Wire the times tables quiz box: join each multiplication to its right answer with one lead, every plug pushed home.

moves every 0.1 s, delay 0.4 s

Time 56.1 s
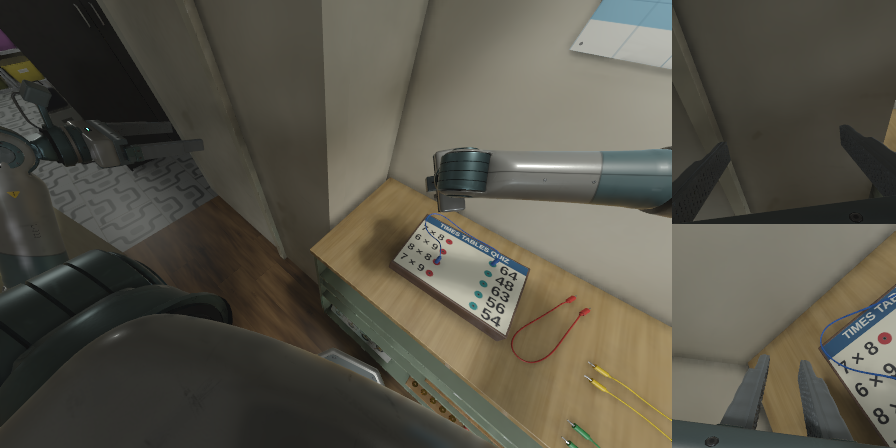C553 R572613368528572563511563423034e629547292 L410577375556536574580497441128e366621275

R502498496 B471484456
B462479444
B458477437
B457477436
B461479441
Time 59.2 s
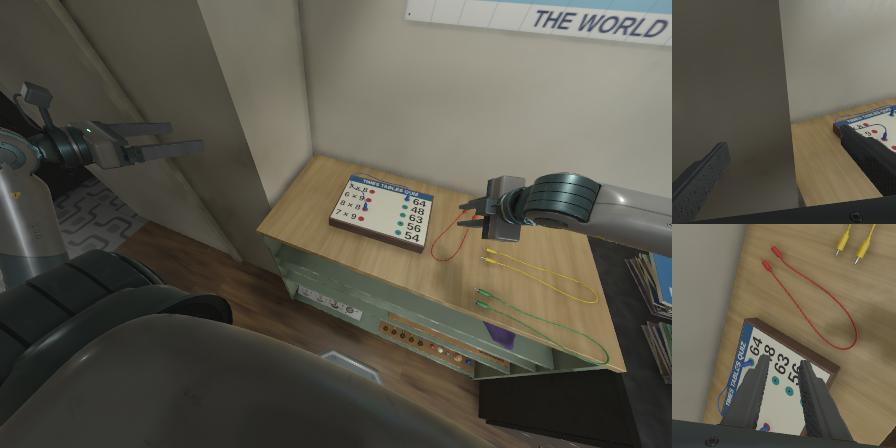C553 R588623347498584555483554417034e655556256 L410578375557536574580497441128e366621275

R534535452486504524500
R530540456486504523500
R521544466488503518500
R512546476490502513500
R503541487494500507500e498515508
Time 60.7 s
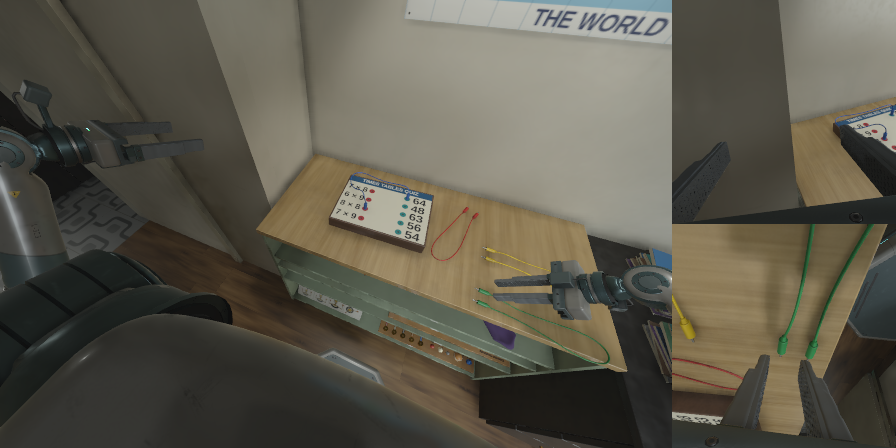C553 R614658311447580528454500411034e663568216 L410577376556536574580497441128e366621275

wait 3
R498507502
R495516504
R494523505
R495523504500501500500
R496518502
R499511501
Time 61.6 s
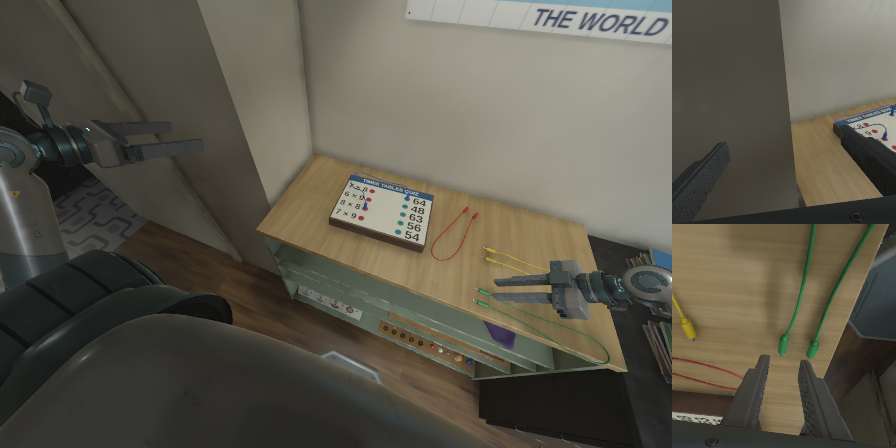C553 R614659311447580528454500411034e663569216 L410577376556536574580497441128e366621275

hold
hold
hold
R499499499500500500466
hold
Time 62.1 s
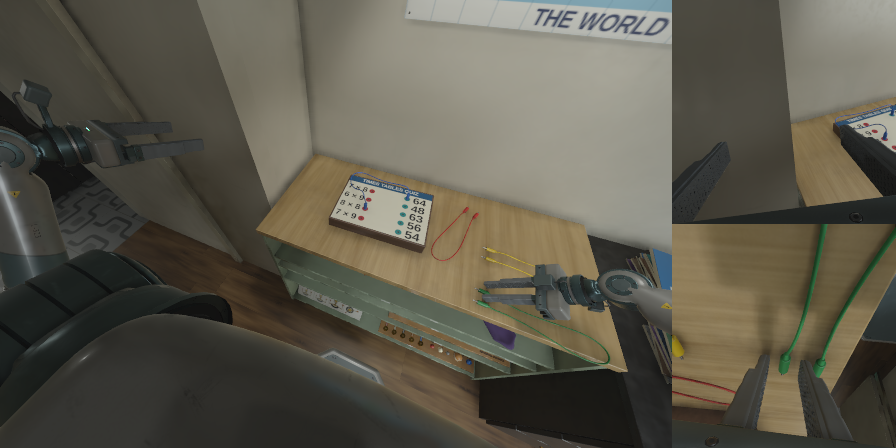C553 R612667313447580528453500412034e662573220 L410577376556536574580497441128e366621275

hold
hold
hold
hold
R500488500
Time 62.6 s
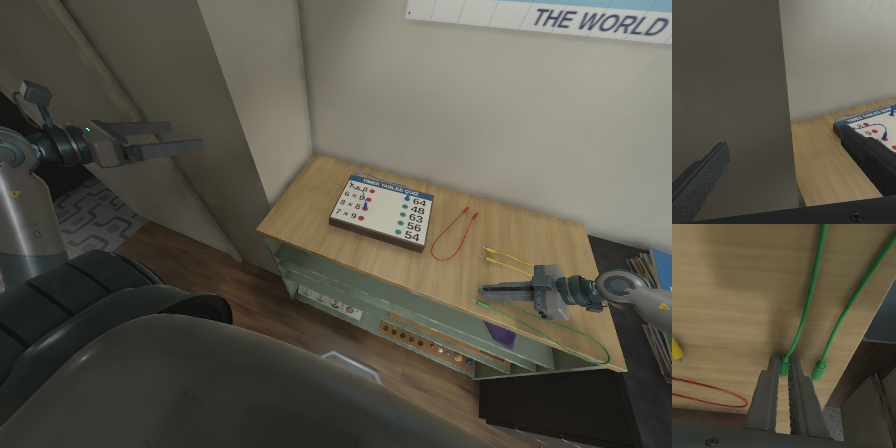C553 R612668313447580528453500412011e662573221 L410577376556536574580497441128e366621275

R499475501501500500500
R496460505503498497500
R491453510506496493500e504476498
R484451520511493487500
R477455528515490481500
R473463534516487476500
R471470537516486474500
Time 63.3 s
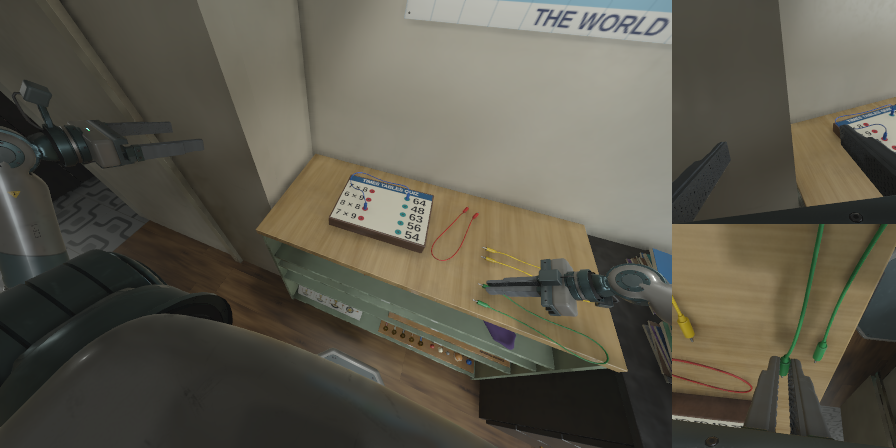C553 R610657315449581530455504411011e663568219 L410577376556536574580497441128e366621275

R469476540516485472500
R468479543516485470500
R467482544514485468500
R466484545513485467500
R465487545511485467500e465492585
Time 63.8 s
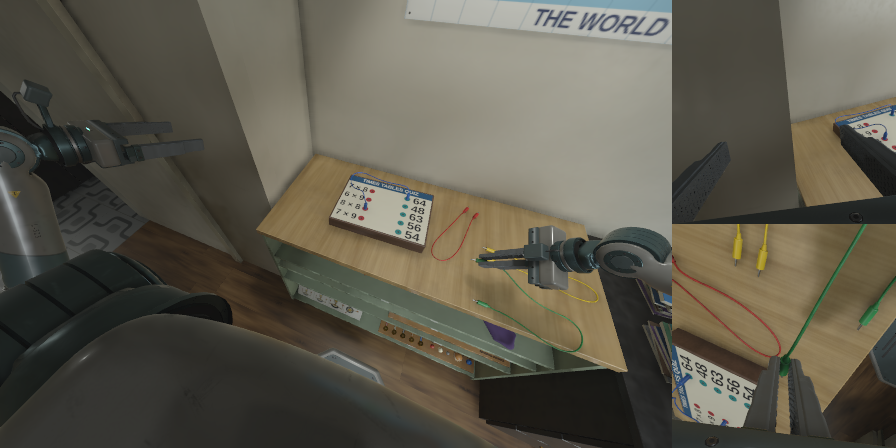C553 R601642327469586540476533409011e663562228 L410577376556536574580497441128e366621275

R465489545509485466500e455491588
R466492544506485465500e446489588
R466495543504486464500e438489585
R466498542502486464500
R466500541500487463500
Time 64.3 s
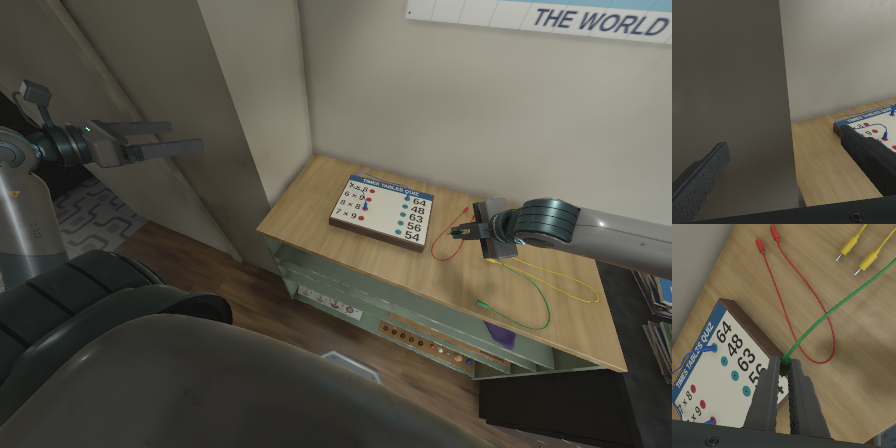C553 R586636347500585553519552417011e654560258 L410577376556536574580497441128e366621275

R467505539498488463500
R469510537496490464500
R473518531495492469500
R479525524496494475500
R487529514497496485500
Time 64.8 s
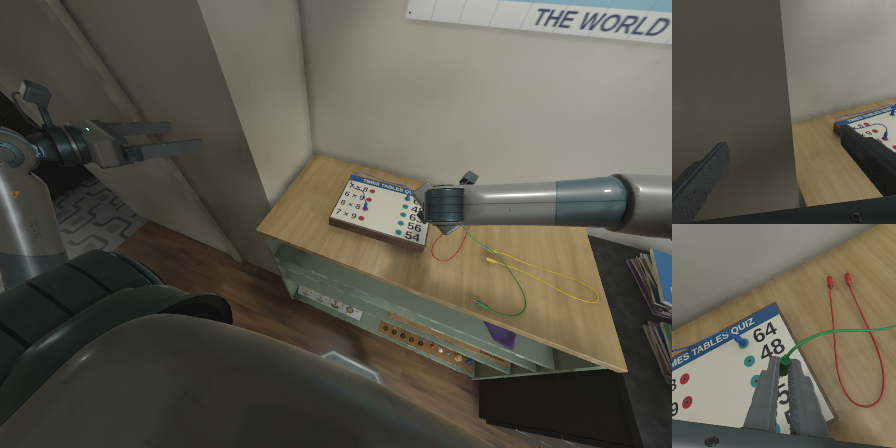C553 R571635366532574559561532427011e627555295 L410578375556536574580497441128e366621275

R495527506
R499517501
R501509498
hold
hold
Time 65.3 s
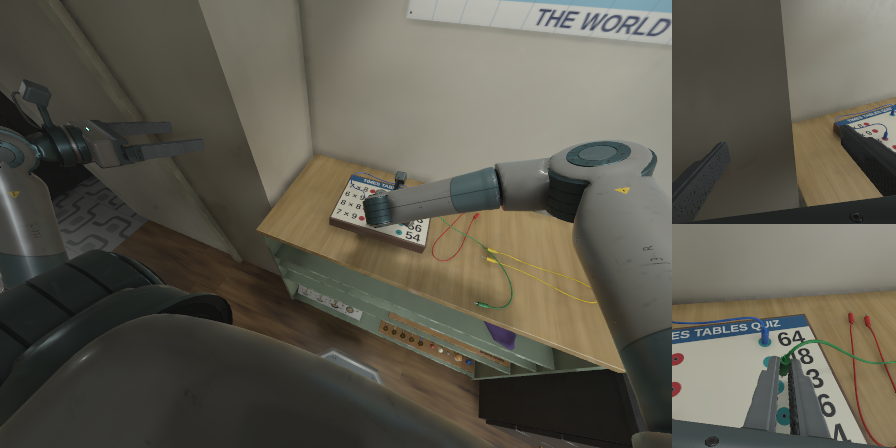C553 R561644378553560560575500433011e595559313 L410578375556536574580497441128e367621275

R500499499
hold
R500500499
R499502500
R499505501501500500500
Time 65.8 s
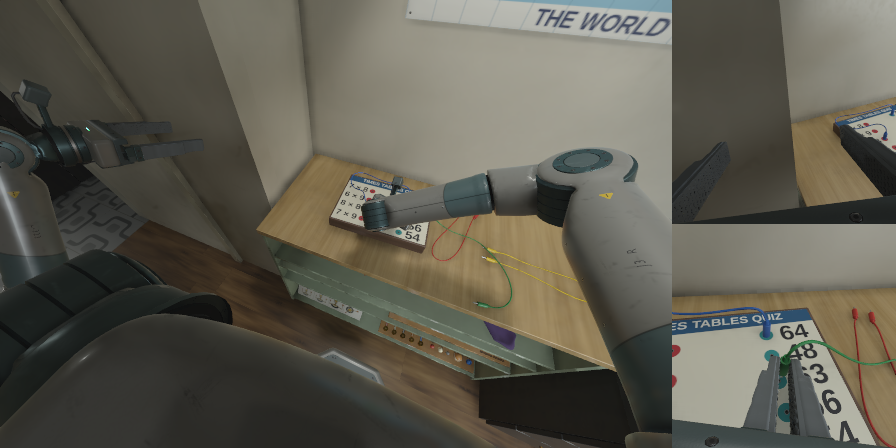C553 R561648379553560560575500434011e593562314 L410577375556536574580497441128e366621275

R499507501
R500508500
R501508499
R501509498
R501509498
R500511499
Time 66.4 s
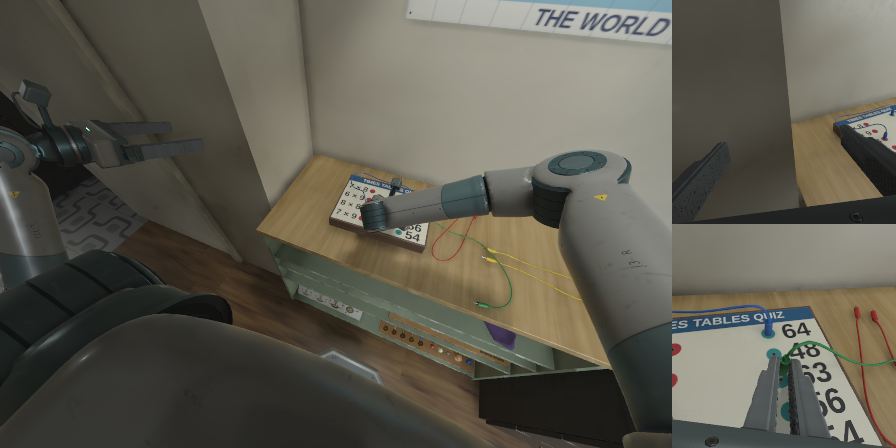C553 R560650379553560560575500434011e592564314 L410577375556536574580497441128e366621275

R500511499
R500512499
R500513499
R500513499
hold
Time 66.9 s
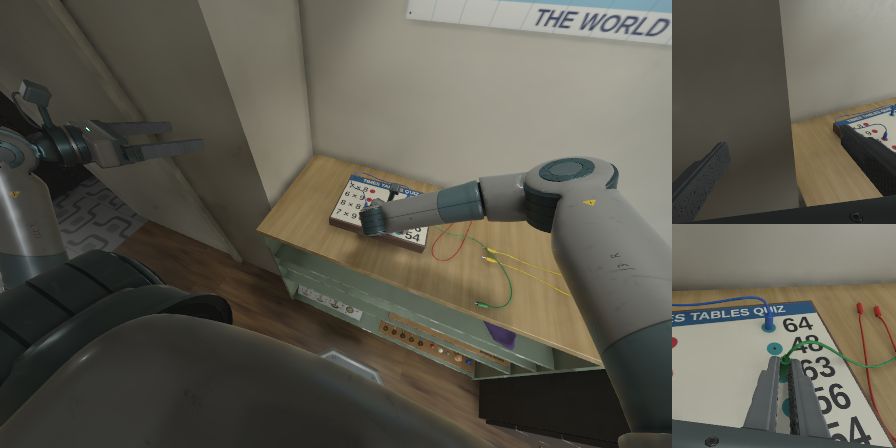C553 R560653379553559561575500434011e591567314 L410577375556536574580497441128e366621275

R500510499
R500503499
R500498499
R500497499
hold
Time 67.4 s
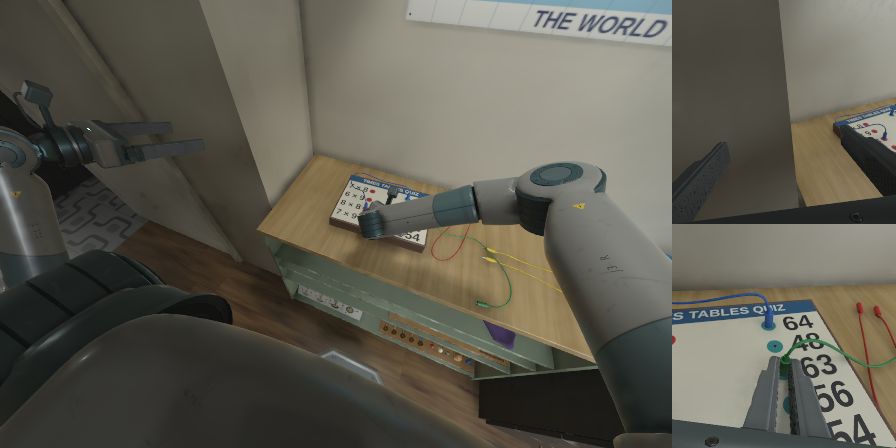C553 R561655380554557562575501433012e590569315 L411577376556536574580497441128e367621276

hold
hold
hold
R500499498
hold
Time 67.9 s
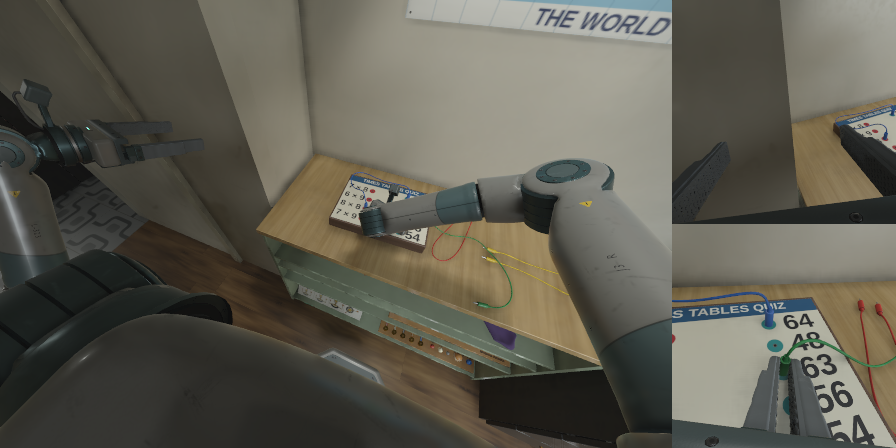C553 R560655379553560560575500434011e591567314 L410577375556536574580497441128e366621275

hold
hold
R500499499
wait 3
R500499499500500500512
hold
R501498498
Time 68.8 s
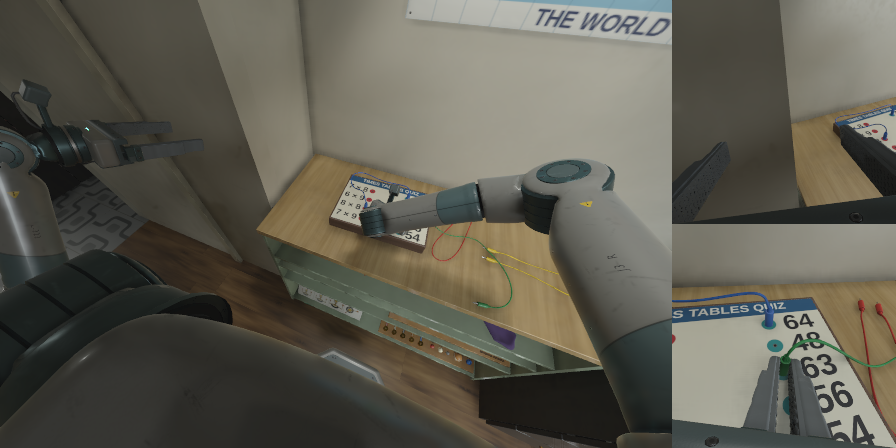C553 R561655379553560560575500434011e591567314 L410577375556536574580497441128e366621275

R498489495
R495478491
R493467485495500504500
R495462477488500510511
R509464465482500514500
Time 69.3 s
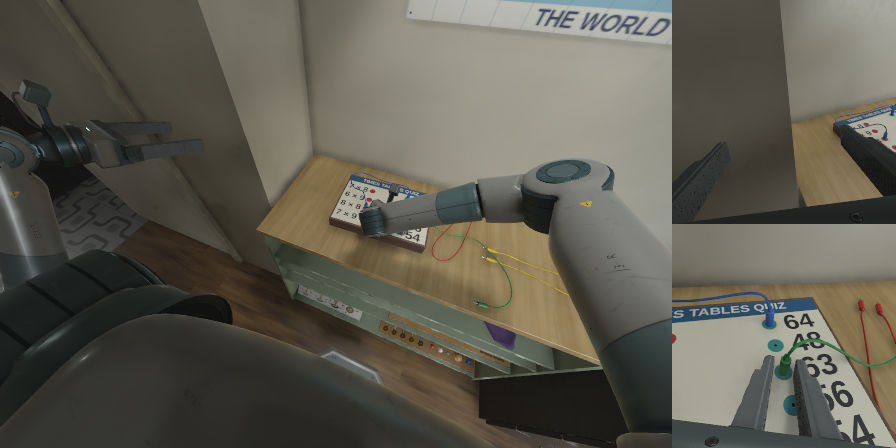C553 R560654379553560560575500434023e591567314 L410577375556536574580497441128e366621275

R526471454480500516500
R538479446478500518500
R543483444477500519500
R543485443475500521500
R542486443474499522500
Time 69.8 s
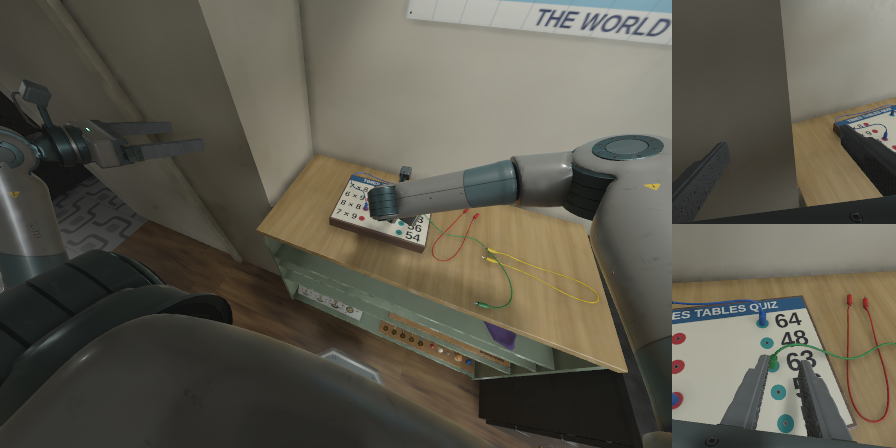C553 R560641370545573551575499434034e600556312 L410578375557536574580496441128e367621275

R541486444473499523500
R541487444473499523500
R542489444473500523500
R542490444473500524500
R542492445472500524500
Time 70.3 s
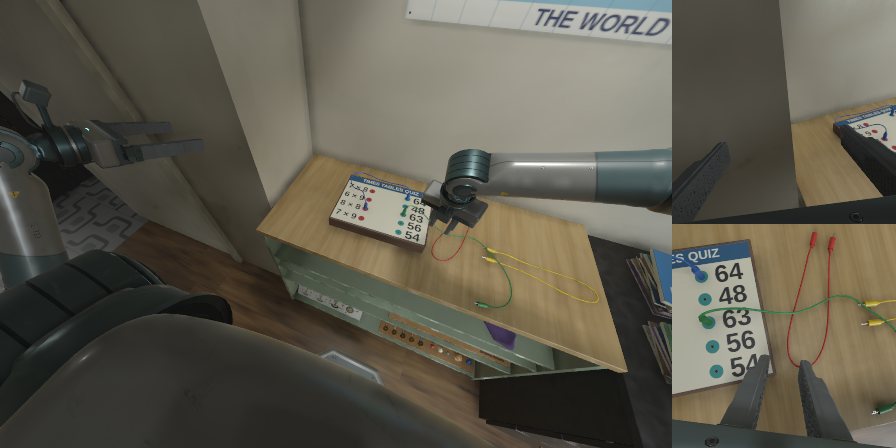C553 R578634346520596520576498435034e630545291 L410577375557536574580497441128e366621275

R542493446472499524500
R538496450474499523500
R533500455477500521500
R524506465483500515500e505516490
R515512476489500509500
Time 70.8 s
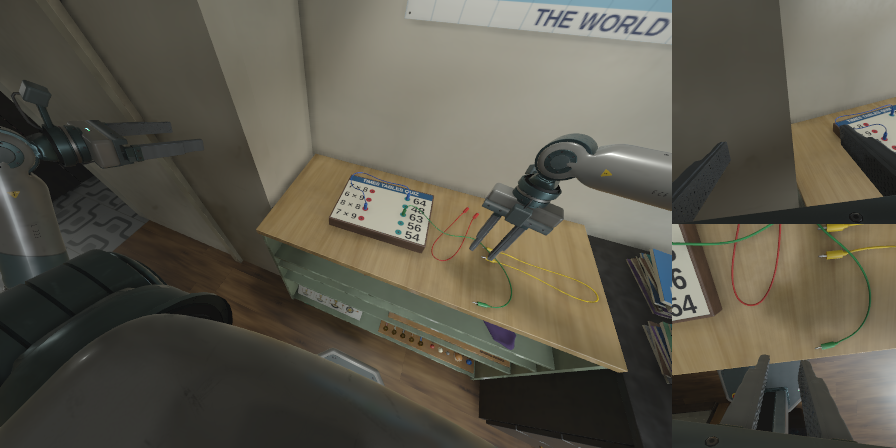C553 R596630323485597479577498436034e650547267 L410577376556536574580497441128e366621275

R507512486
hold
hold
hold
R500509499500500500500
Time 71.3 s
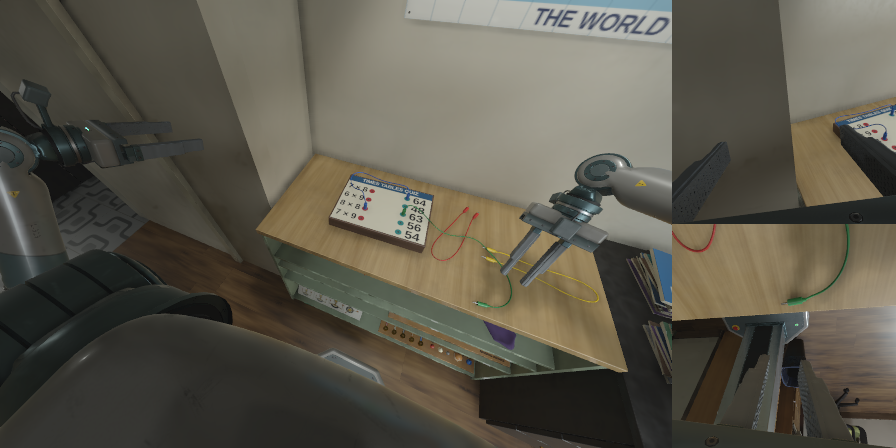C553 R607632307462581454577501437034e654555258 L410577376556536574580497441128e365621275

R500519499
R501532500
R501541500
R501545499
R500543499e493521509
R500536498
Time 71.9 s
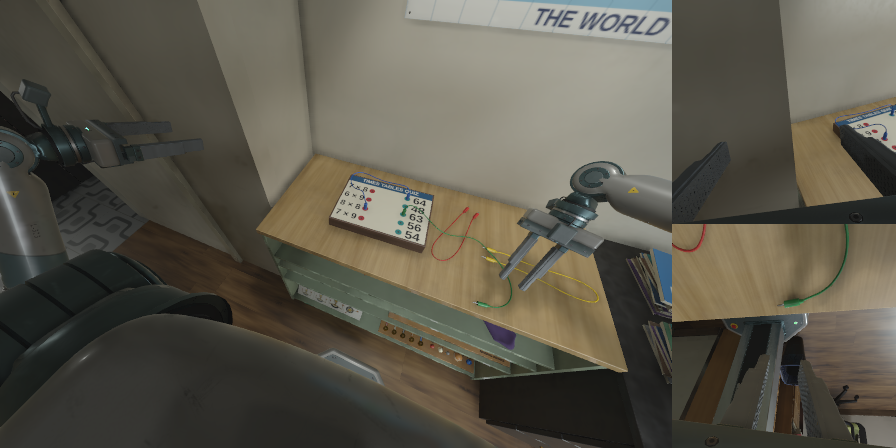C553 R608636306462580454577500437034e654558258 L410577376556536574580497441128e366621275

R499527498
R499516498
hold
hold
hold
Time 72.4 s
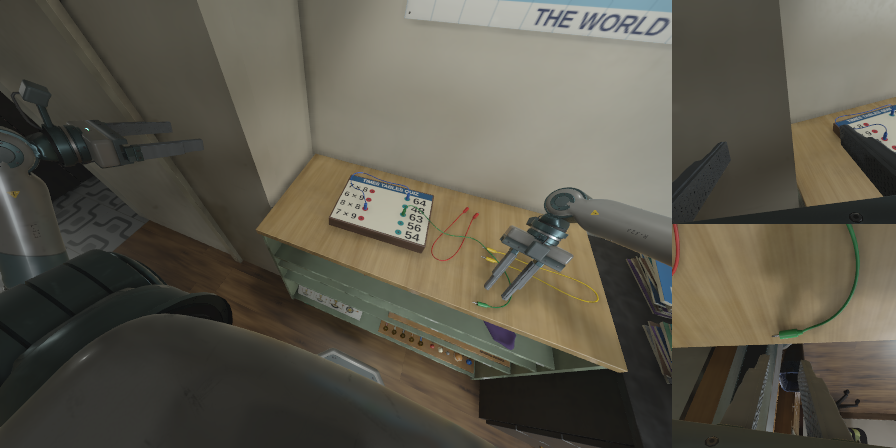C553 R608654306462580453577500437034e652567261 L410577375556536574580497441128e366621275

R500488499
R501477499500501500500
R501466498501508500500
R500463497502517499500
R501472495503529499500e520482457
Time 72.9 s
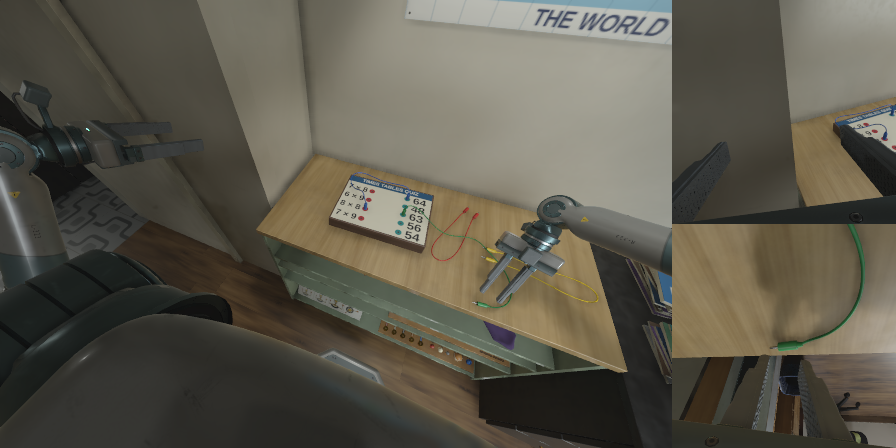C553 R608658306462580454578500437034e651569261 L410578375556536574580497441128e366621275

R501484495503536500500
R501499494502541502500
R501507495501542505500
R501514495500542507500
R502517495499541509500
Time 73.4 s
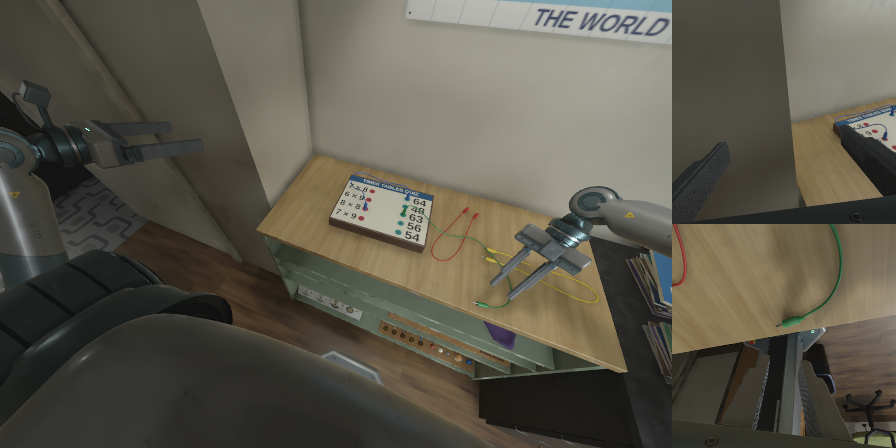C553 R608645305454582466561501421034e656563252 L410578375556536574580497441128e366621275

R501519496498537510500
R501519496498531510500e502509464
R500519498499522508500
R499518499499515506500
R498512499
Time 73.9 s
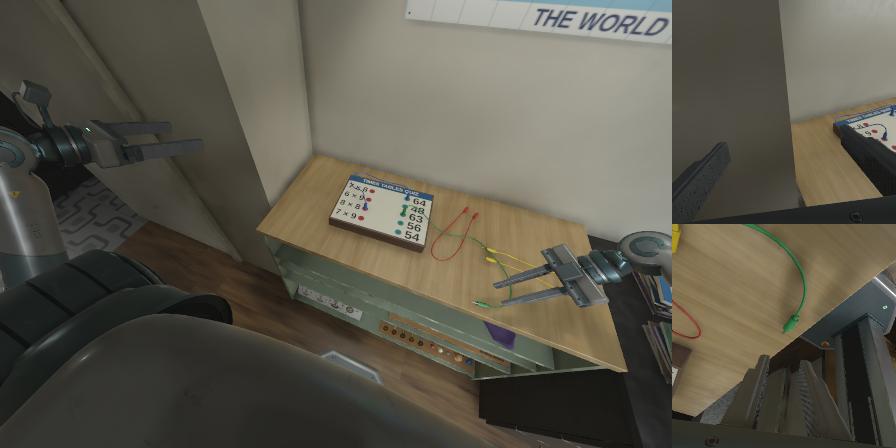C553 R608650304436577501502503400034e662565227 L410577376556536574580497441128e366621275

R499506499
hold
hold
hold
R497508499500501500500
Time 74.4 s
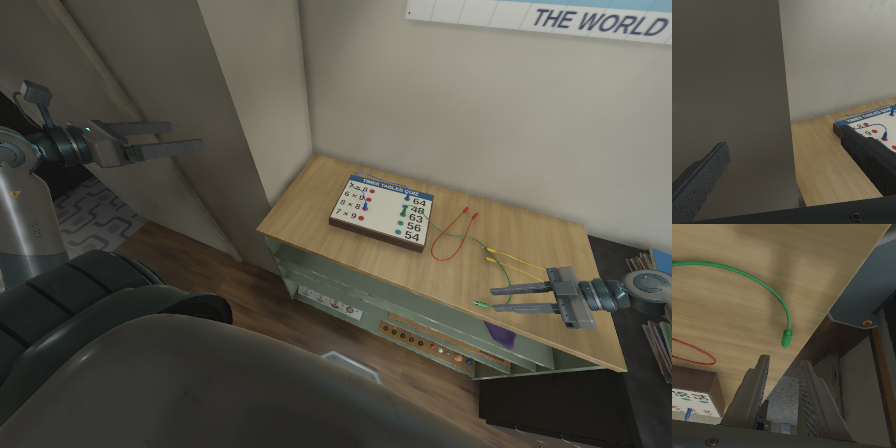C553 R608657303431571518474500403034e663569217 L410577376556536574580497441128e366621275

R495516500
R494523500
R495523501501501500500
R497518500
R499511500
R500505499
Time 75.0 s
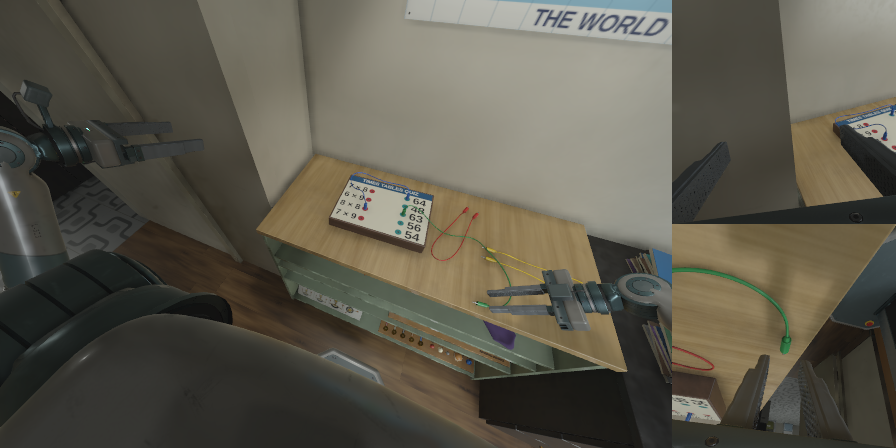C553 R607661303432571519473499404034e663570218 L410577376556536574580497441128e366621275

hold
hold
R499499499500500500466
hold
hold
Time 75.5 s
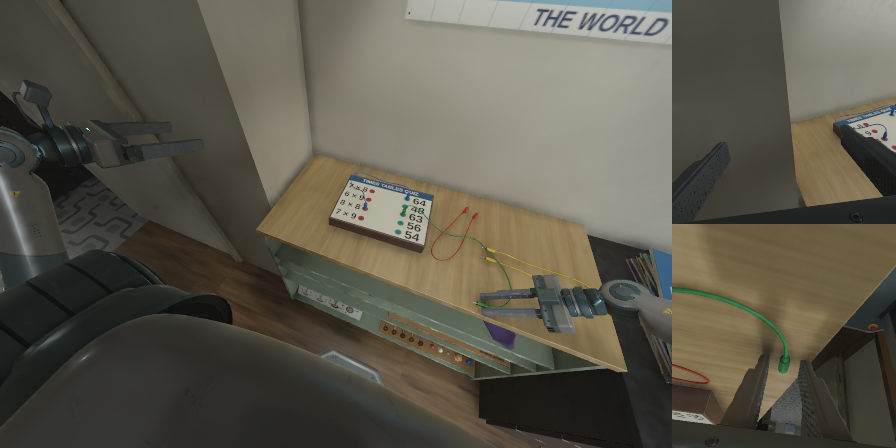C553 R606668304432570520473500404034e662574220 L410577376556536574580497441128e366621275

R500500499
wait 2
R499488500
R497475502500500499500
R491460507504498498500e504480496
R484453512508494497500
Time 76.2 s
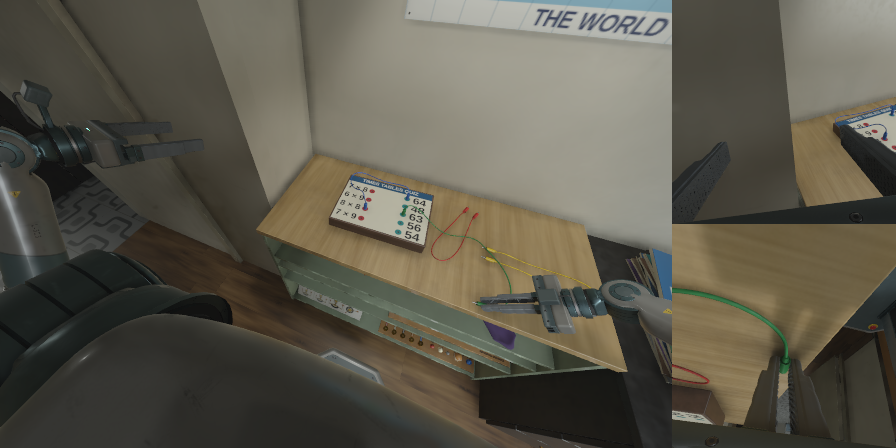C553 R606668304432570520473500404011e662574220 L410577376556536574580497441128e366621275

R475452520516488494500
R467456527522482491500
R462463532527479489500
R459470533528477488500
R458475535529477487500e497495532
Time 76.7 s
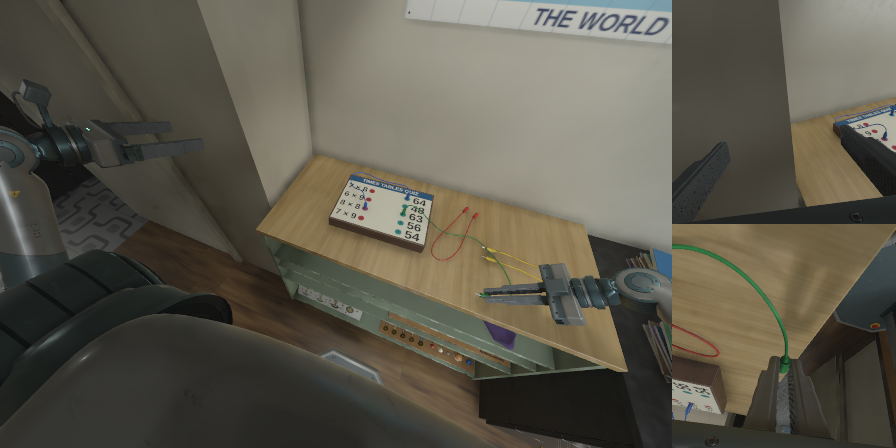C553 R603654307433571521477507403011e663568218 L410577376556536574580497441128e366621276

R457480535529477486500
R457483536529477485500
R457486536528477485500
R456487537527477484500
R456489537527477483500e485497551
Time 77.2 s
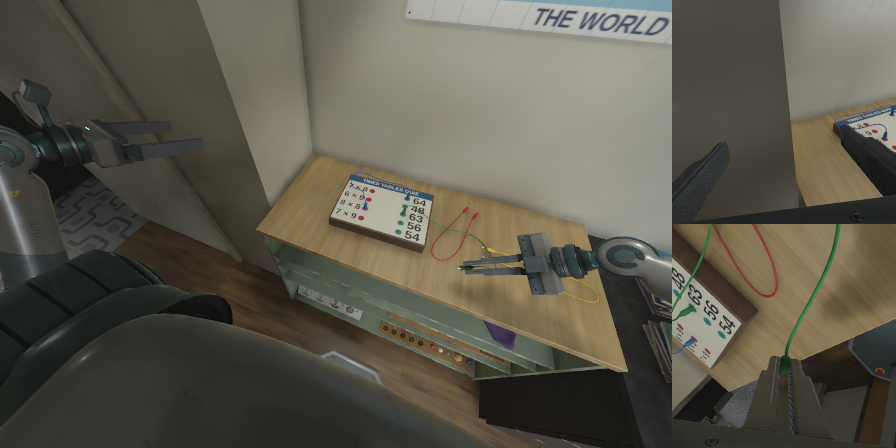C553 R586640321438573529513546412011e663565227 L410577376556536574580497441128e366621276

R455491537526477482500e482495554
R456493537526477481500
R456494537526477480500
R456496536525477480500
R457497536525477479500
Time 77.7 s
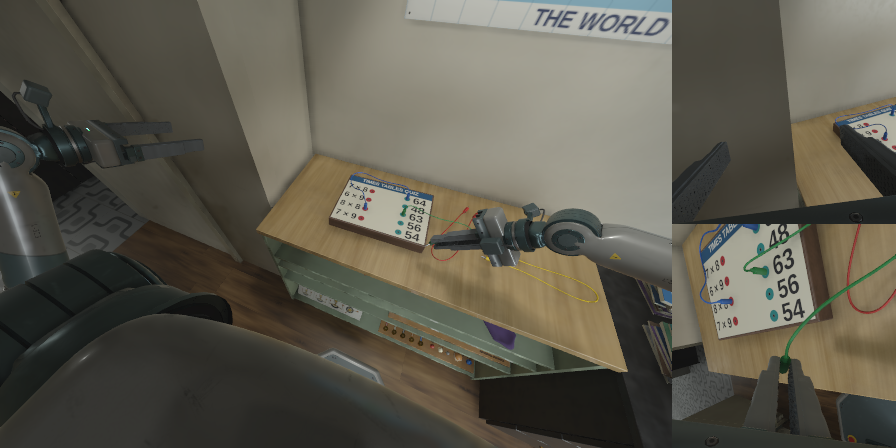C553 R567635338444573538553568449011e658564246 L410577376556536574580497441128e366621275

R457499536524476478500
R458502536524476477500
R459504535523476477500e460498549
R460508534523477476500e458496547
R462512532522478476500e456498544
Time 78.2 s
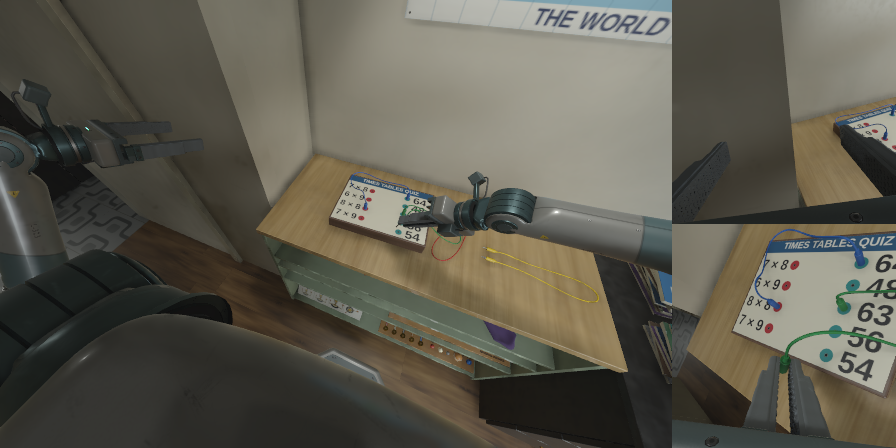C553 R547633354451573547583556499011e647564270 L410577376556536574580497441128e366621275

R466520527519480478500e460506536
R473526522514484482500
R483528514509490489500
R492526506
R498517501
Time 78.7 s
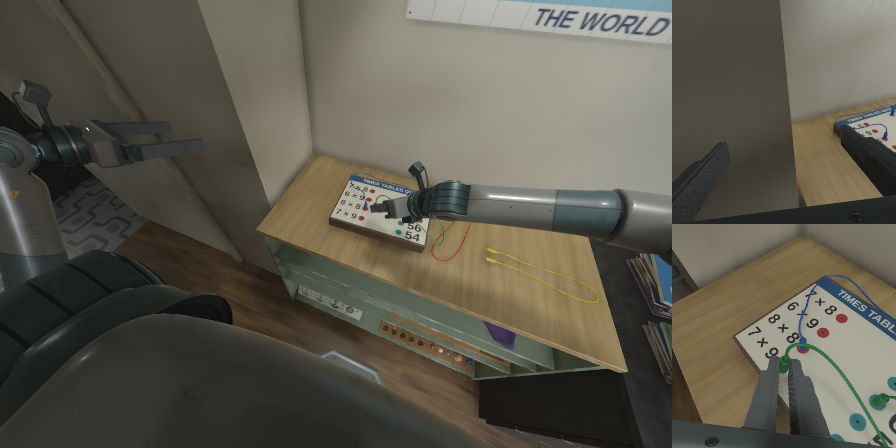C553 R529637370458572556588516544011e630563291 L410577375556536574580497441128e366621275

hold
hold
hold
R500502499501500499500
R500506498
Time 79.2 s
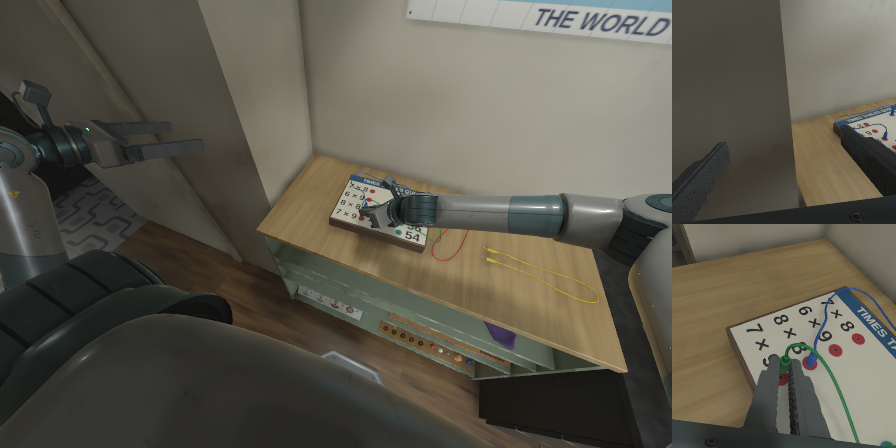C553 R523648375461571559583500556011e620570298 L410577375556536574580497441128e366621275

R500508498501500499500
R500508498
R500507499
R501508499
R501509499
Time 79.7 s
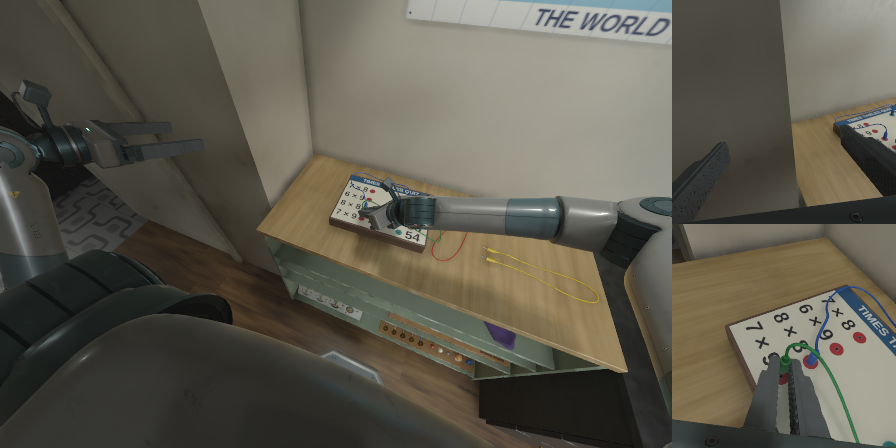C553 R523650375462571559583499556011e620572298 L410578375556536574580497441128e366621275

R501512499
R500512499
R500512499
R500515499
R501516499
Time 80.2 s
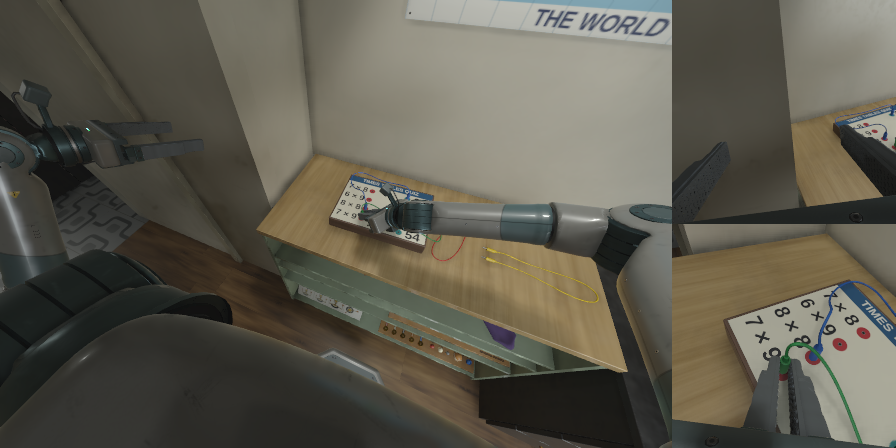C553 R523653375462570560583498556011e619575298 L410577375556536574580497441128e366621275

R501515499
R501511499
R501505499
R501499499
R500497499
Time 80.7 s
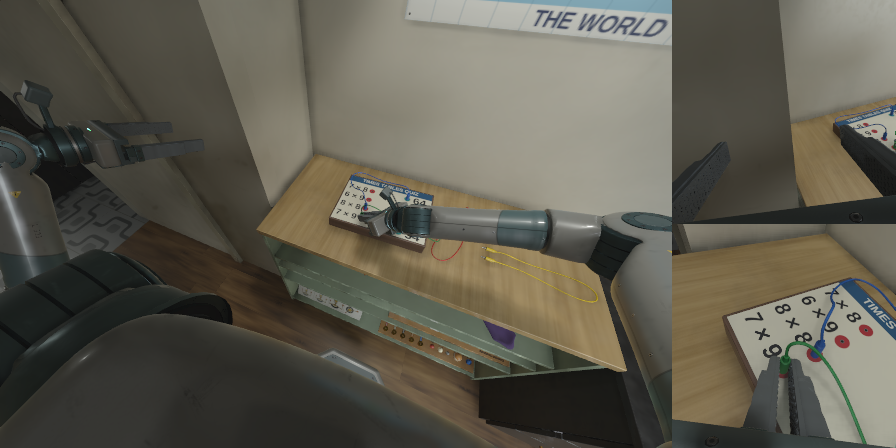C553 R523655376461569561583498556011e619578298 L410578376556536574580497441128e366621276

hold
hold
hold
hold
R500497499500500500512
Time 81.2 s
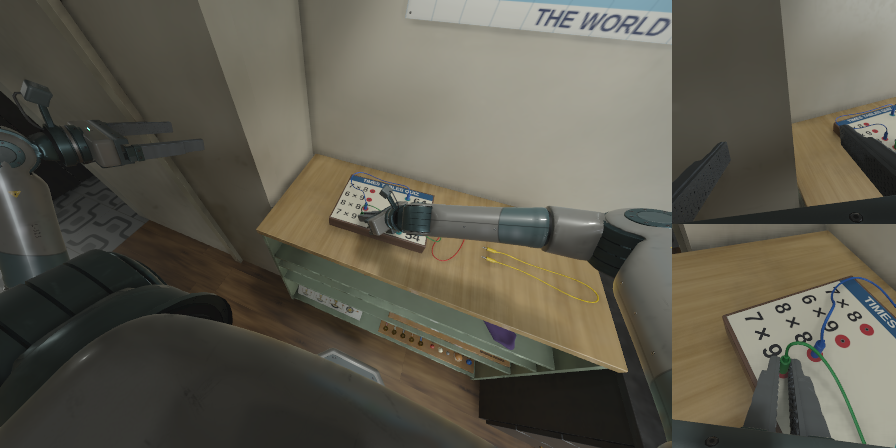C553 R523655375461571559583499556011e619577297 L410578376556536574580496441128e366621275

hold
R501499498
R501500498
R502498497
R504489494
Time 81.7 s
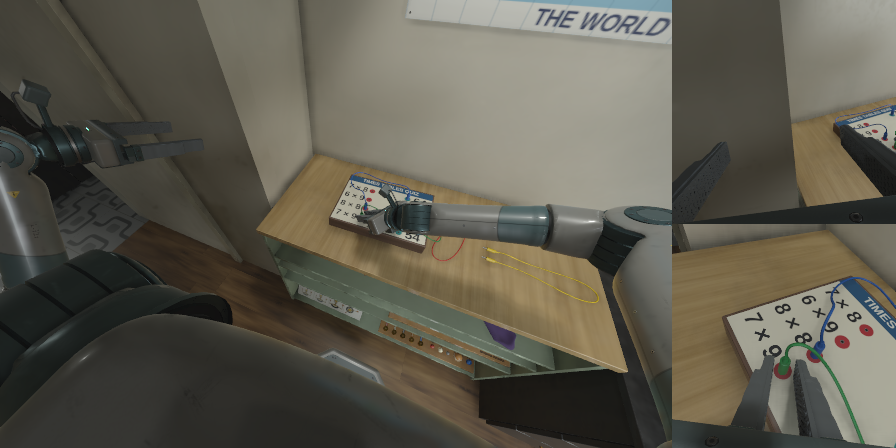C553 R523654375462571559583498555023e619576298 L410577375556536574580497441128e366621275

R508479488500501501503
R515471480496506506500
R523468473491512512508
R537471475486518517500e538484470
R550477480483521520500e541482464
R557483484482523521500
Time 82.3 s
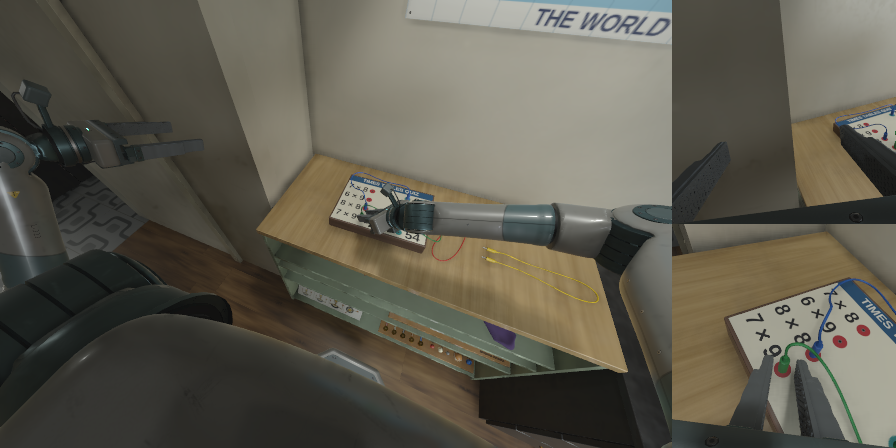C553 R524651373462571559583499555026e621574297 L410578375556536574580497441128e366621275

R559486485481524522500
R558489483480525522500
R557491482479525522500
R556493481479526521500
R556494481478526520500e524487461
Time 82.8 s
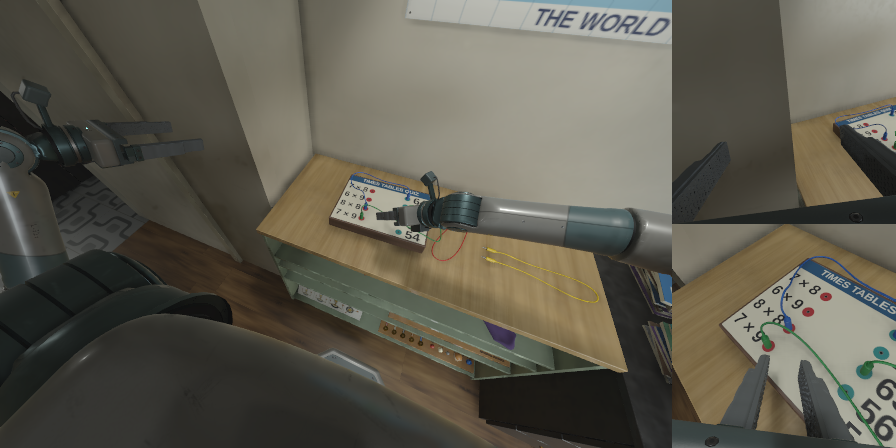C553 R541640364460573555591529529034e637568283 L410577375556536574580497441128e366621275

R556496482478526520500e521489462
R556497482478527520500
R556500482477527519500
R556501481477527518500
R556502482477527518500
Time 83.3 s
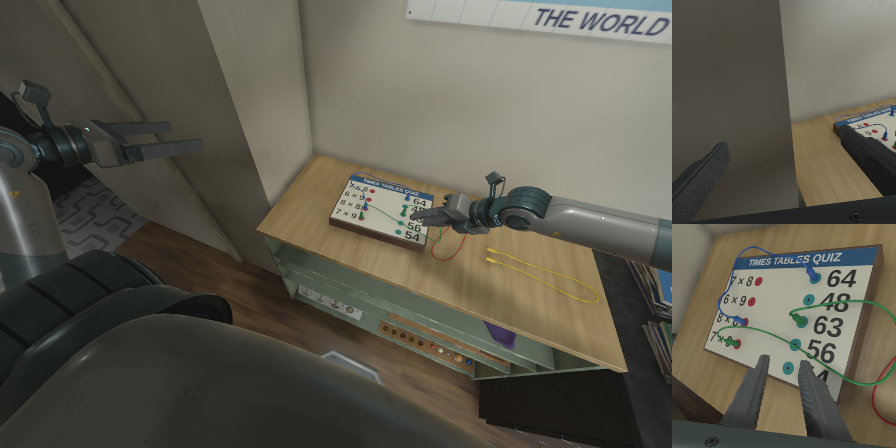C553 R566637357456575548578559480034e651563264 L410577376556536574580497441128e366621275

R555503482476528517500
R555505483476528517500e507499478
R553507484476528516500
R553509484475528515500
R551511485475529515500
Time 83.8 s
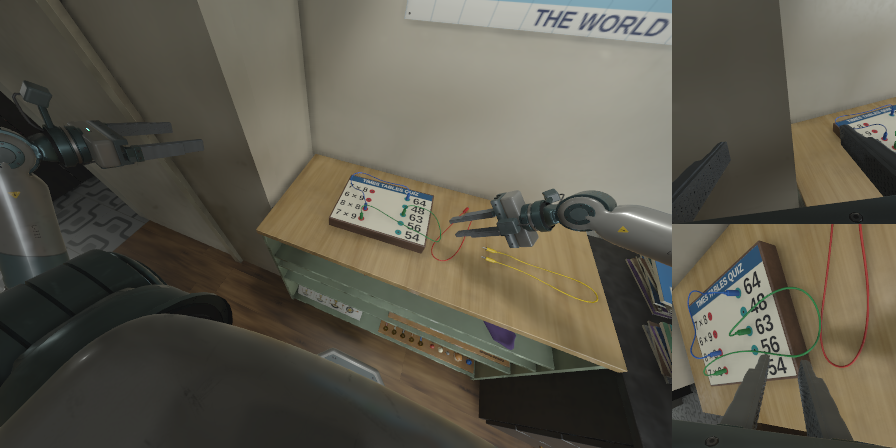C553 R590637350452578541542561433034e658562248 L410578376556536574580497441128e366621275

R549516485474529514500
R545521487475528513500
R537529490478524511500
R527535493483519508500e495512513
R514535497489512505500
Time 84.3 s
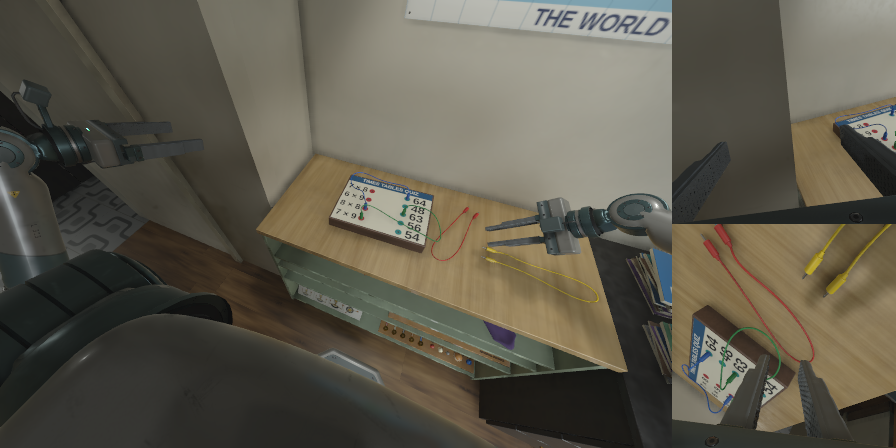C553 R614640343448579533493534406034e660562240 L410577376556536574580497441128e366621275

R505529499
R500518500
hold
R500501499501500499500
hold
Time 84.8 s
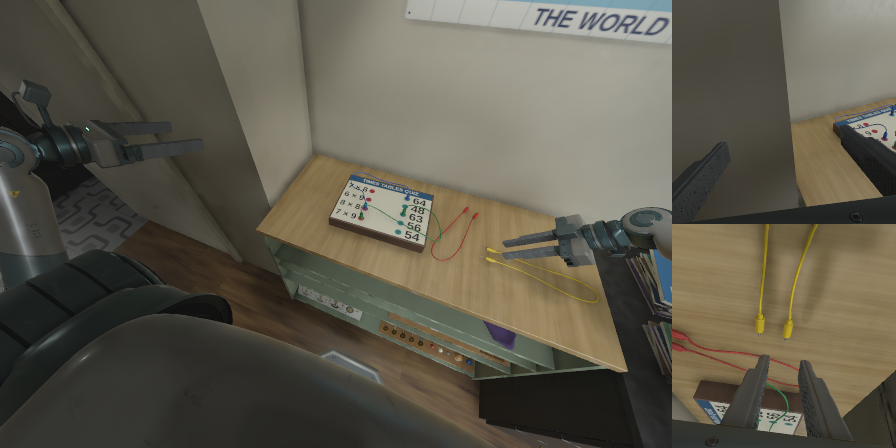C553 R629653339445579526458501409034e659566243 L410577376556536574580497441128e366621275

hold
R497508501
R495517501
R494523502
R495523501
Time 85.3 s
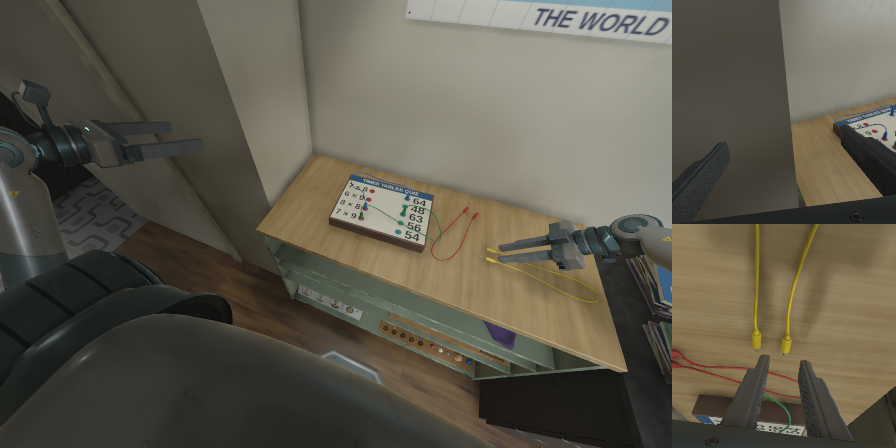C553 R629658339446580526456500410034e658569244 L410577376556536574580497441128e366621275

R496517501
R498512499
hold
hold
hold
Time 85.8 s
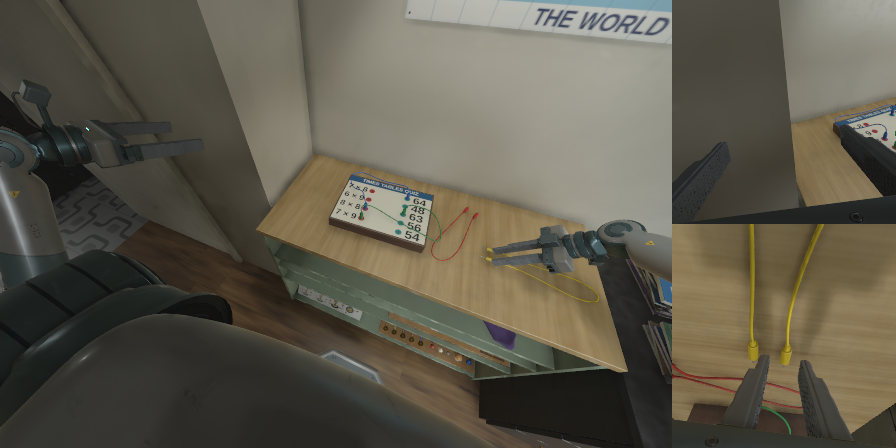C553 R628665340446580526456500410034e657573246 L410577376556536574580497441128e366621275

R500500499500500500466
hold
hold
hold
hold
